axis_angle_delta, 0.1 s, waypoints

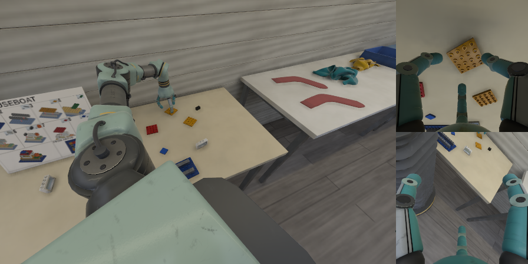R 385 -187 275, -4 82 -57, 100 3 -2, 142, tips 0 -82 147, 71 41 147, -71 41 147. L 390 693 47, 0 0 -100, 96 29 0, 76, tips 0 46 147, 40 -23 146, -40 -23 147. Base. Camera 77 60 578, 44 49 -75, 75 -67 0

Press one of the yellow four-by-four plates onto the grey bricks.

right position: 0.0 -0.1 0.0; rotation: 0.65 -0.76 0.09 0.1
left position: 0.0 0.0 0.0; rotation: 0.91 -0.19 -0.36 0.4; gripper: 7.6; thumb: 0.0 0.0 0.0; index: 0.0 0.0 0.0; middle: 0.0 0.0 0.0
